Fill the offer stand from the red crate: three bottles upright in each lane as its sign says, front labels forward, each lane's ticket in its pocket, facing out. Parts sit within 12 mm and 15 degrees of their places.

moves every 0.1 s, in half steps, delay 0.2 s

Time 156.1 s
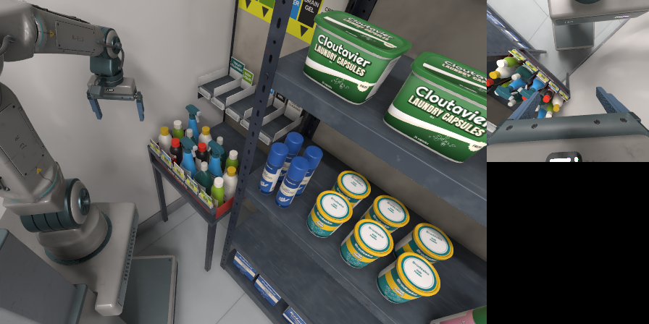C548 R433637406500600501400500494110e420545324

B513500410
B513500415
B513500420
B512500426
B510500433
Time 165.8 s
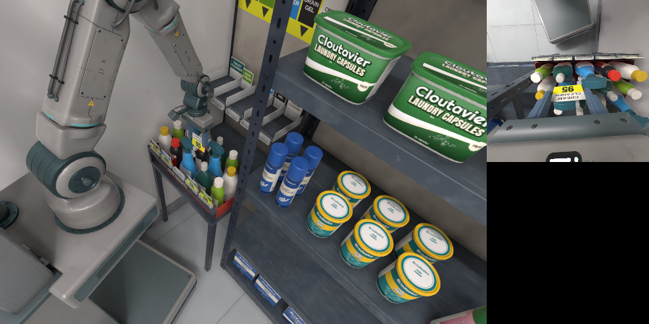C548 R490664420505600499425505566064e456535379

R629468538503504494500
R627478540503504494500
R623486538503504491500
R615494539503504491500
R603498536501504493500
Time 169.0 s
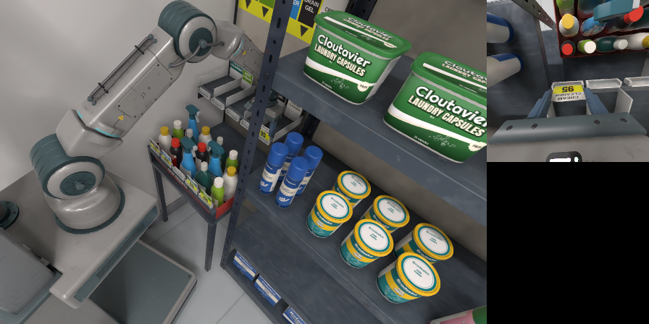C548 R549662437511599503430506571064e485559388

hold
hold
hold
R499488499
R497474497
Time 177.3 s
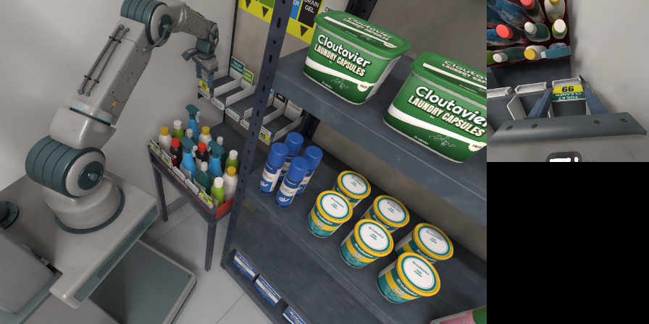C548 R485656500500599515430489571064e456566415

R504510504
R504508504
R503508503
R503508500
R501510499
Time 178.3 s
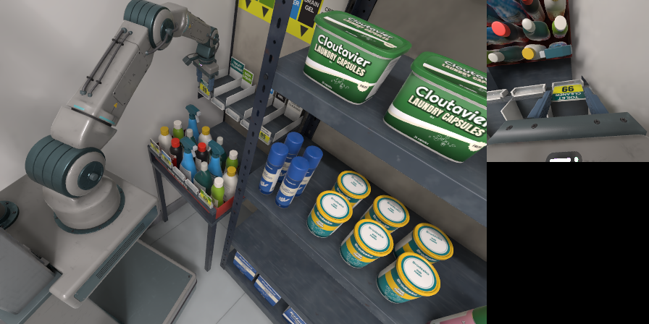C548 R486661501500599514430491571064e457569417

R499510501493500493500
R497510500493500493510
R499508501496500496506
hold
hold
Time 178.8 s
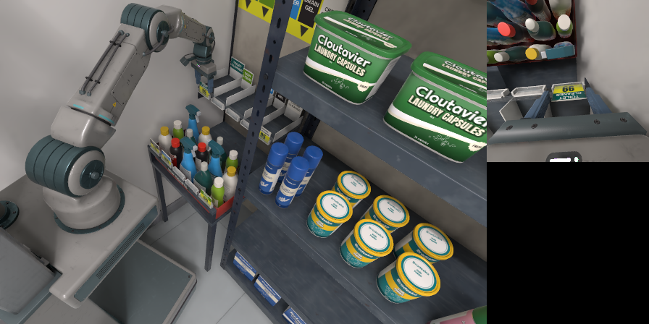C548 R486663501507600507430500571074e453573420

hold
hold
hold
R499486499
R497472497
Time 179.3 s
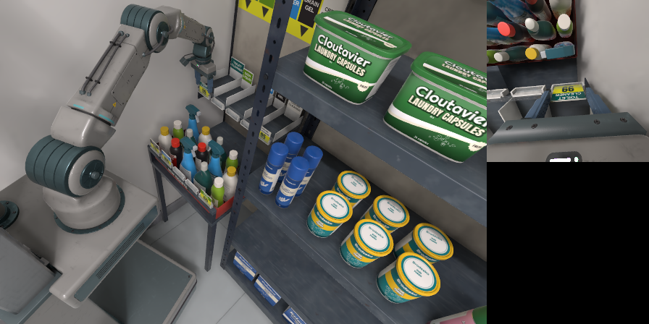C548 R485664502507600507430500571070e453574421

R496450496
R496442493500500500506
R488450483
R478472471
R465498459
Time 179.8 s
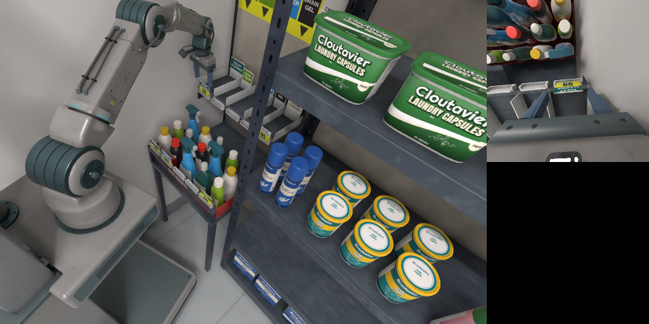C548 R485654501507600507430500571076e452569419

R457516452
R449536444
R441548440499498499500
R435562434
R433570432500500500500
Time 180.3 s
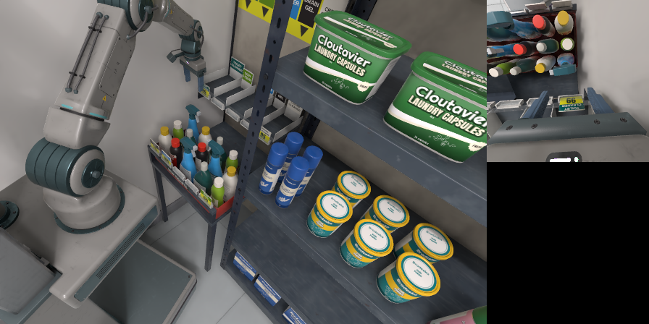C548 R473658487507600507429500571076e445556411

R431578430
R430582429
R431586430
R433586432
R435586434
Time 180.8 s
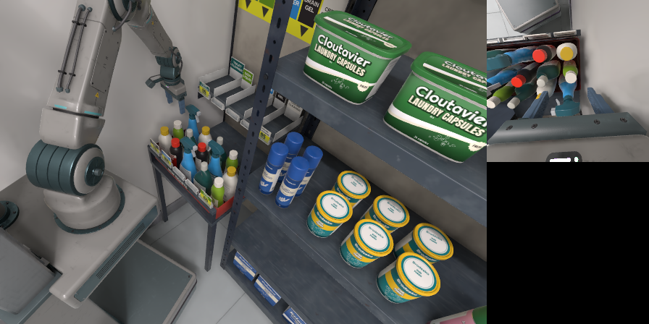C548 R457676472507599507429500571076e438553410

R438582437
R446576444
R452568452
R459558465
R467548474
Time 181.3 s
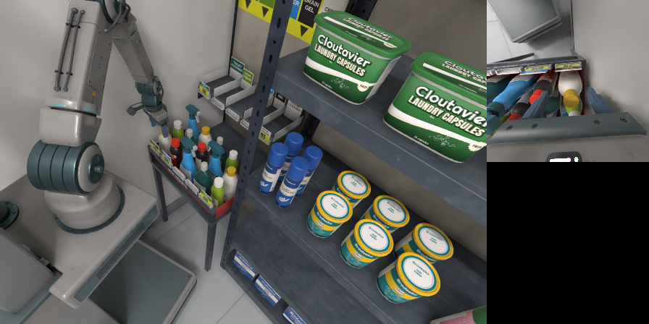C548 R442697457507599507429500571076e430558415

R481530485
R493516493
R500506500
hold
hold
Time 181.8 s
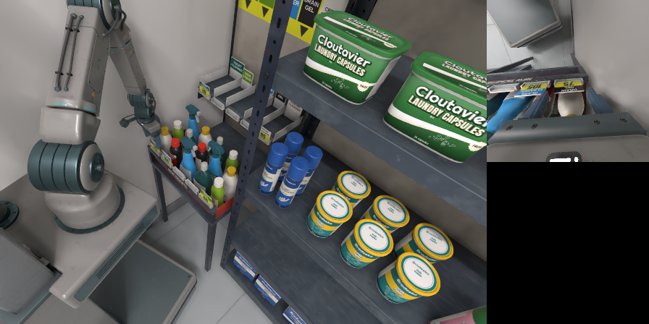C548 R436705452507600507429500571076e425564420

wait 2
R500520500
R499538501
R500540500
R500526500
R501512499
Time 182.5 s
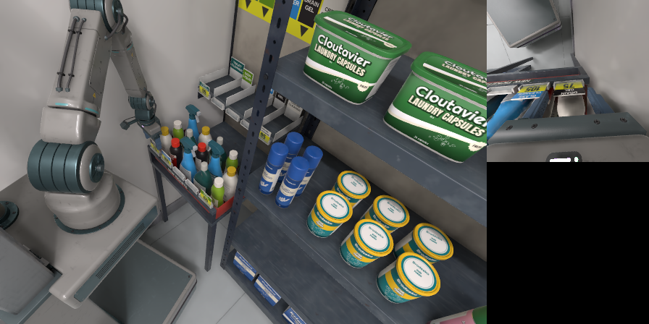C548 R436711452507600507429500571076e425569423

hold
hold
R500498500501500499481
hold
hold
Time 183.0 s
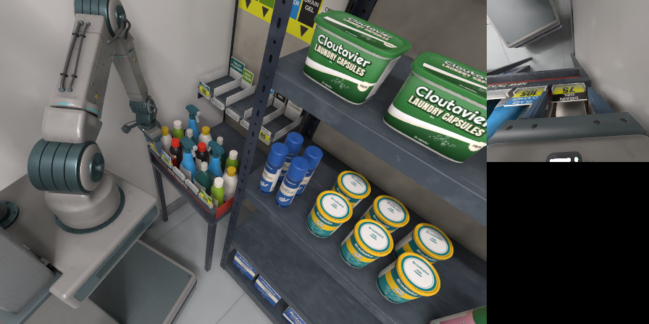C548 R436713452507600507429500571076e426571424

hold
hold
R500500500
R500500500500500500490
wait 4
R500490500
R500478500
R500458500
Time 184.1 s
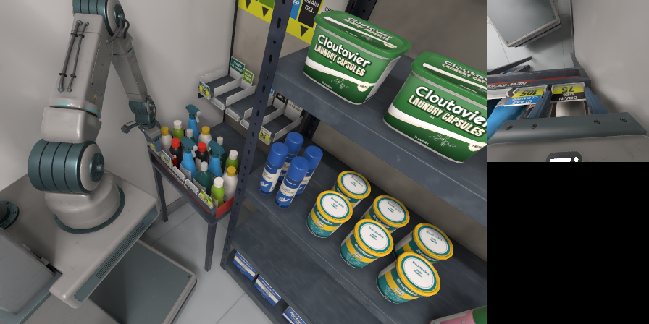C548 R436713452507599508429500571064e425571424

R504440498497500500500
R521424495
R541418492494498500500
R566414488494496500500
R585414489494494500500e565440443
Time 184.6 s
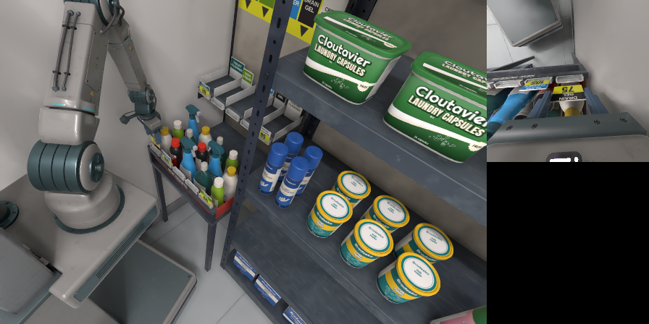C548 R440697452507600506429501570064e427558415

R602416491496496499500
R613422496
R620430500497498497500
R625436501
R630442501498500496500
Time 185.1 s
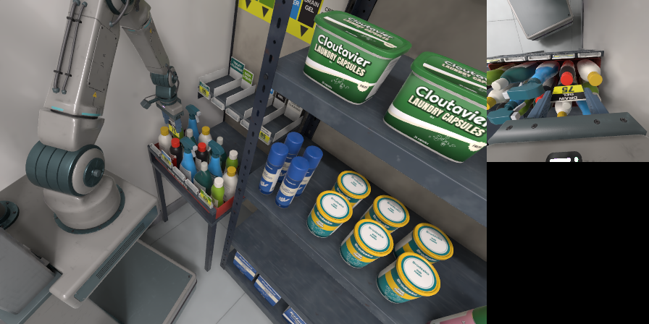C548 R462678450508600503427504568064e440547404

R632446503498502496500
R632450503498502496500
R633454504498502496500
R633458504
R630460504498504496500
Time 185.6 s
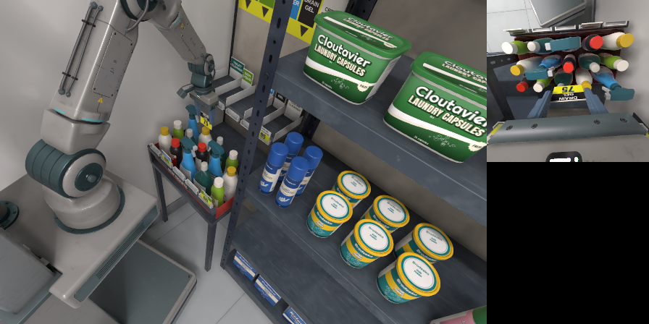C548 R495664450511599501427507568064e454545396

R622466504
R611470505500502494500
R592480504498502496500
R574488503498502496500
R543500504
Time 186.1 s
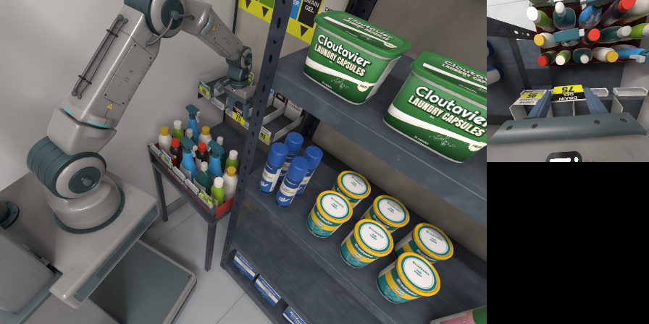C548 R526655451514599500429510570064e467550395

R519508504
R503508503
hold
hold
hold
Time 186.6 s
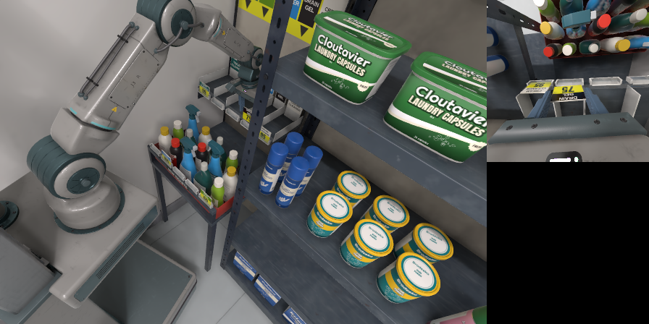C548 R534655452515599499430512570064e472555396

hold
R500502500
R500506500
R501510501
R501512501
R503512503
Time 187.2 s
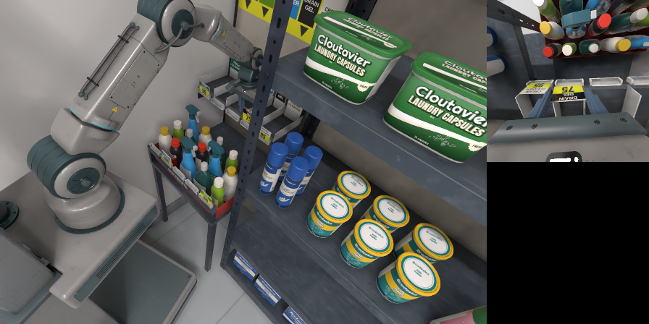C548 R534656452515599499430512570064e472555396

R503510503
R504510504
R503508503
R501508501
R499508501
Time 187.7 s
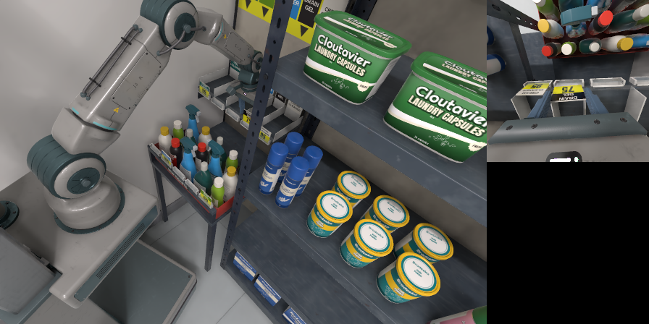C548 R534659452515599499430512570064e473557398

R497508500
R499508499503500503500
R500508497507500507500
R503510497509500508500
R503510497509498508500
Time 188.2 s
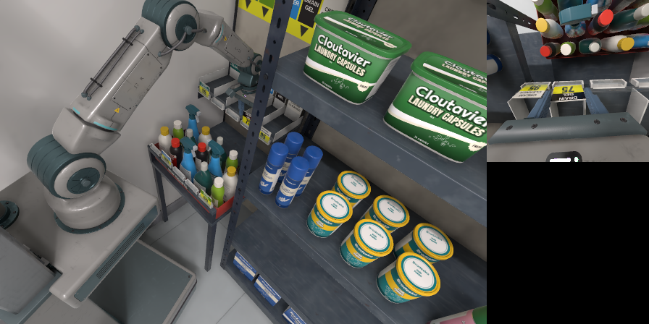C548 R534661452514599500430510570064e474558398

R503510497507500507500
R503510497507500507510
R503506497504500504506
hold
hold
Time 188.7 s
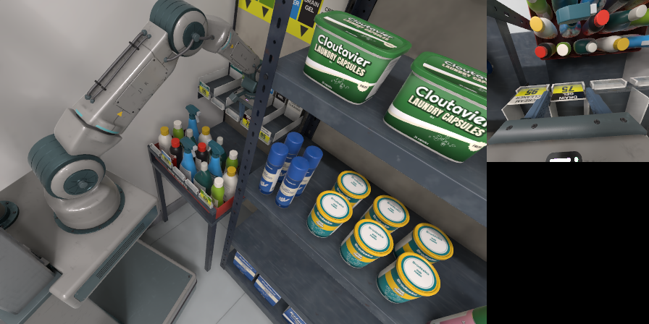C548 R535664451508599507429500571073e479559394

hold
R500500500
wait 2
R499488499
R499474499
R497452497
R496440493499500501506
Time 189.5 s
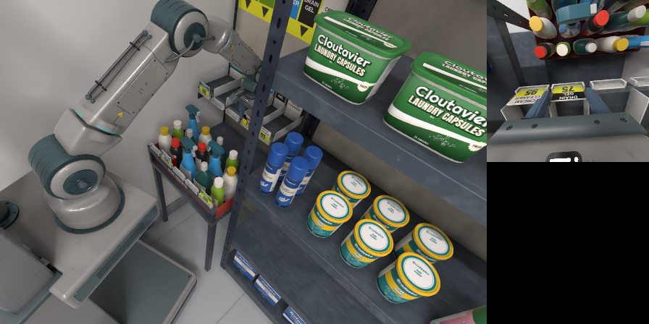C548 R535663452508599507429501570070e479558394

R488450481
R480472465
R471498451500500500500
R467516439
R459534429
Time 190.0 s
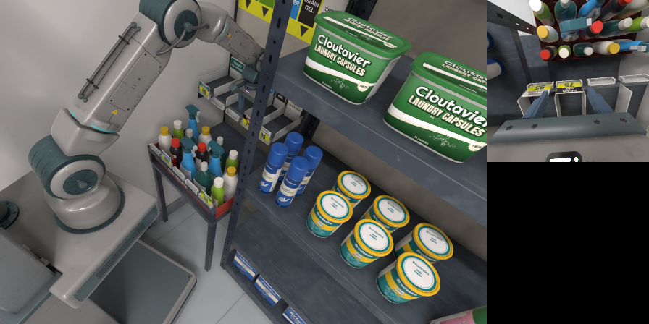C548 R533652448507600506429500571076e475551389

R456548421
R453560415
R452570411
R450576410
R449582408
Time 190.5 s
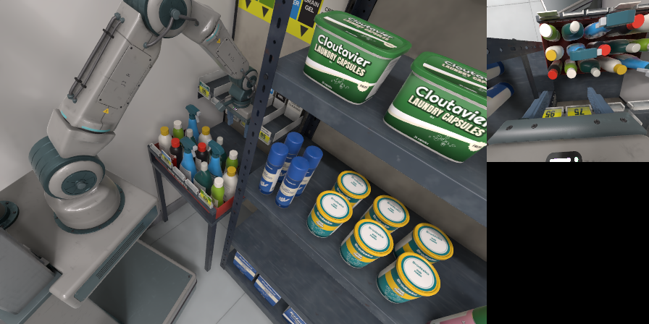C548 R523661430507599507429500570076e471544382

R449584411
R450586413
R452586420
R455582425
R460576435
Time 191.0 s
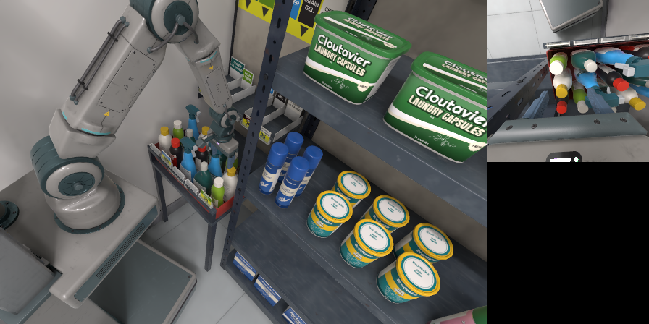C548 R510682407507599507429500570076e476545379

R463570443500502500500
R470560456
R476548467
R487530482
R496516493
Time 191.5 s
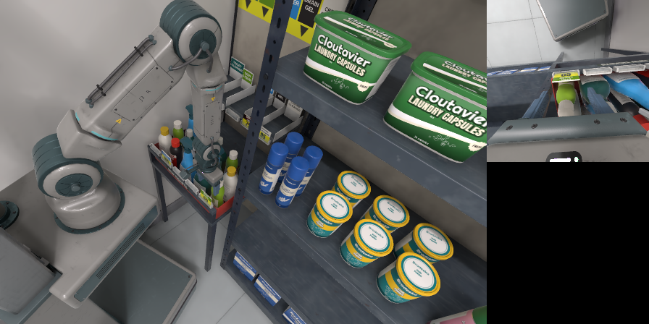C548 R500701392507600507430500571076e487556380

R500506500
R500502500
hold
hold
hold
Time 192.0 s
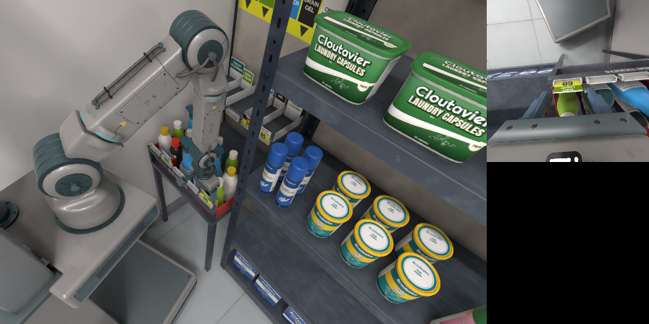C548 R499705389507600507430500571076e490560381

R501520499
R501540499
R501542499
R500526500
R497512500
R500504500
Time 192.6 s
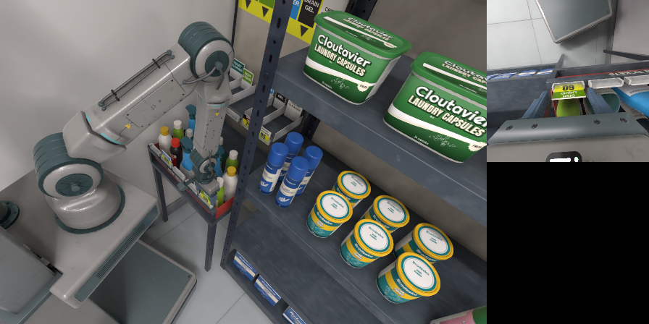C548 R499712389507600507430500571076e493565383

hold
R500498500500500500481
hold
hold
hold
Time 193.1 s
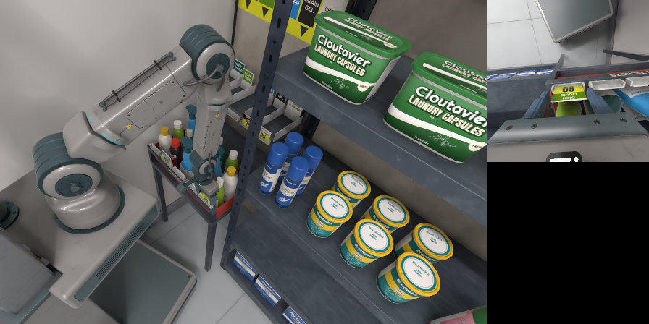C548 R499713389507600507429500571064e494567384

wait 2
R500492500500500500490
R500478500
R500458500
R500438503
R499420516
R498408534500498503500
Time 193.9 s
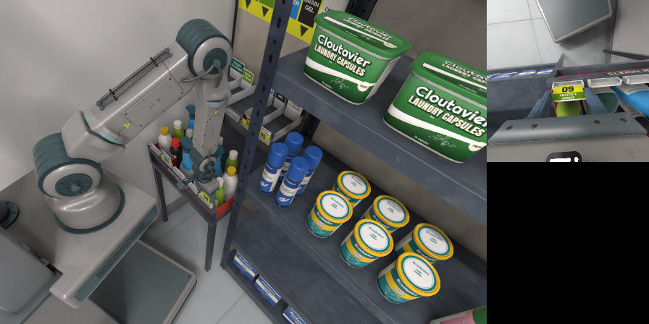C548 R499707389507600507430500571064e490559381

R496402557500496506500
R498400575
R499404592502498504500
R501412605502498504500
R503424615
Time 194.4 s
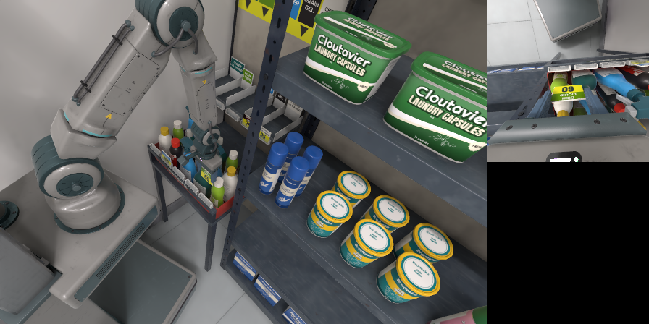C548 R498686399505600507428499570064e476544377

R504434622503500503500
R504442627
R506448631503502503500
R506456634503502503500
R507462636506502503500
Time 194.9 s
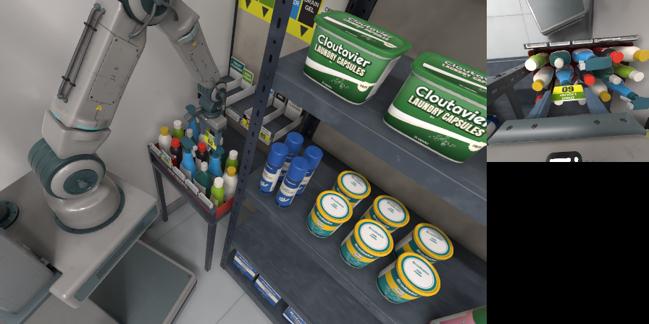C548 R499665432502600509428496569064e463540383

R507466633
R507470630504500501500
R507478621504500501500
R508484612504502501500
R507490592504502501500
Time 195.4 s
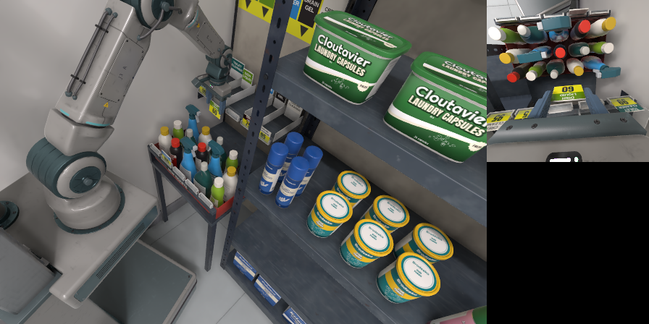C548 R500656462501599511429493570064e462547394

R505496573504500501500
R504504542504500501500
R505510518
hold
hold
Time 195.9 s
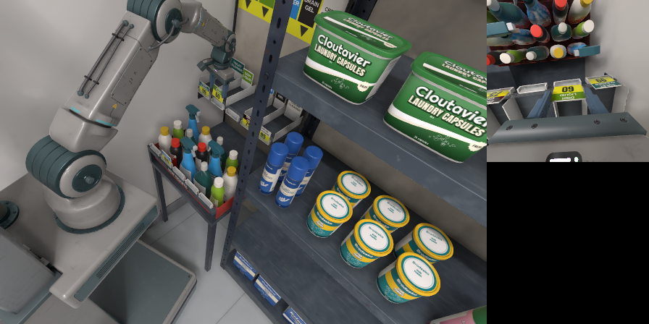C548 R502654483499599514430490570064e464559405

hold
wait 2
R500502500
R501506501
R501510501
R501512501
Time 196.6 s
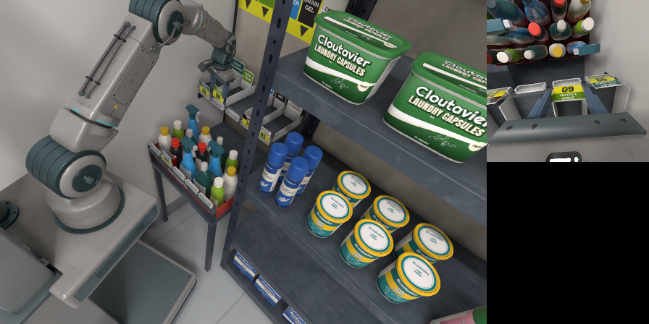C548 R502656484499599515430489570064e465560406

R503510503
R504510504
R504508504
R501508501
R501508499
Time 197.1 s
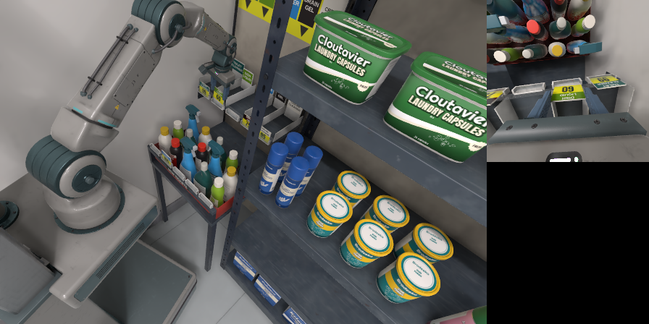C548 R503658484499599514430489570064e465561407

R501510499
R501510499499500499500
R499510499496500496500
R497510500493500493500
R497510500491500492500
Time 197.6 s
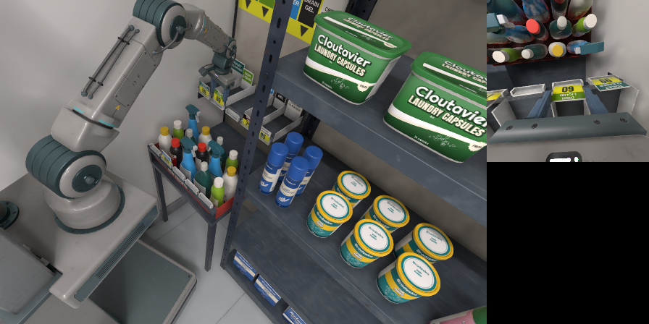C548 R503660484500599514430490571064e466562407

R499510501493500493500
R499510501493500493500
R499510501494500495510
R499506501497500497506
hold
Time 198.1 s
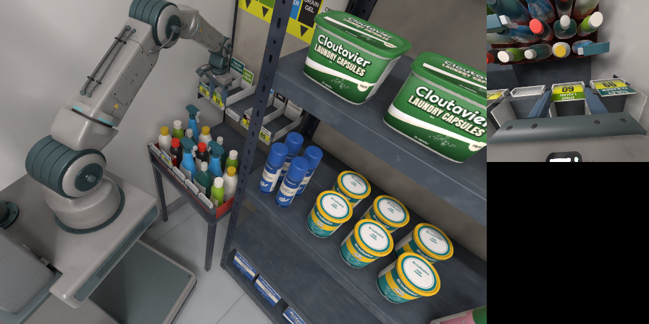C548 R502663485506600507430499571065e462564411

hold
hold
hold
hold
hold
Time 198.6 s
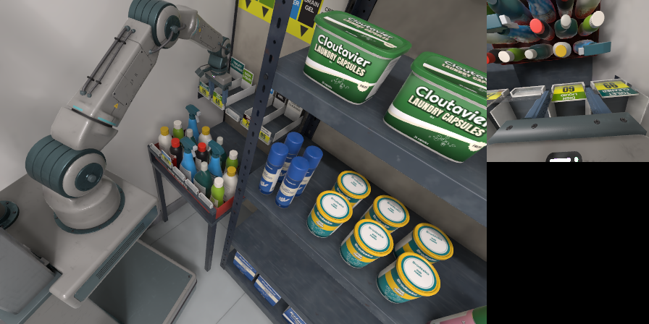C548 R502663485506600507430500571070e462565412

hold
R499488499
R499472499
R497450497
R494440492500500500506
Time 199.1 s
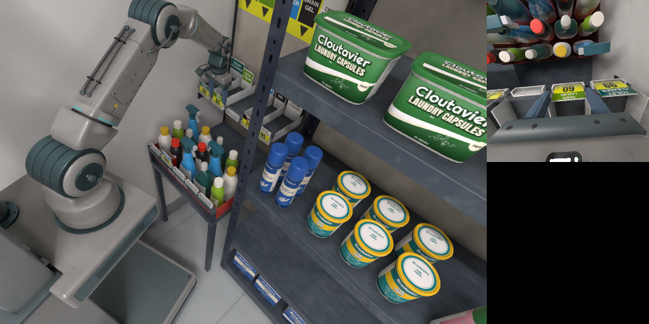C548 R502662485506600507430500571070e461565412

R482444481500502500500
R466460466499504499500
R450480454499506499500e472446463
R439494443499506501500
R430510432499508501500
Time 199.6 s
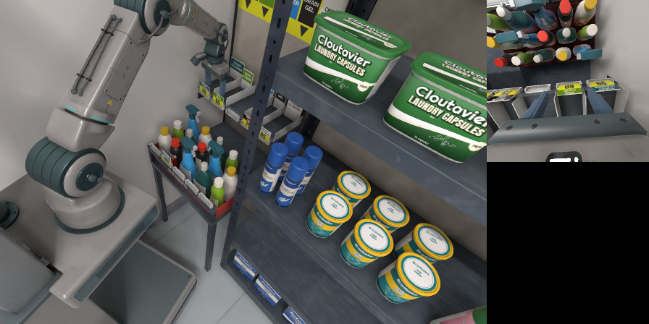C548 R496650479507600506431500573076e456553404

R424522426499508501500
R418538421499508501500
R417548419499506501500
R418560418497506500500
R420568422
